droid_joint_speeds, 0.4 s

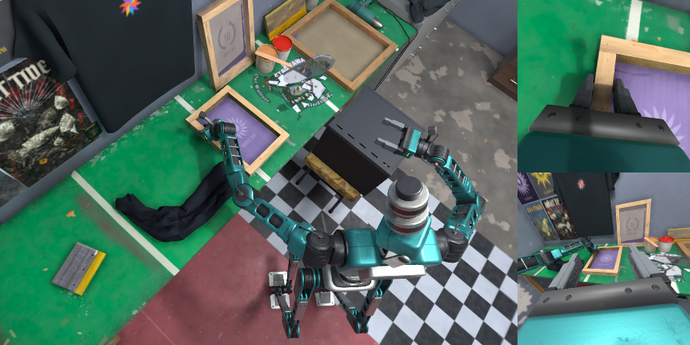R joints 54 50 -35 126 -98 36 3, 448 -55 364, 47 88 -3, 88 -47 0, 84. L joints 60 44 -47 41 -147 57 45, 635 587 30, 45 46 -77, 72 -70 0, 37. Torso joints 128. Camera -128 555 1319, 39 -15 -91, -5 -99 14

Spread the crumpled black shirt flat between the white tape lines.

[0.00, 0.00, 0.00, 0.00, 0.00, 0.00, 0.00, 0.11, -0.01, 0.00, -0.01, 0.06, -0.02, 0.04, 0.06, 1.00, 0.000]
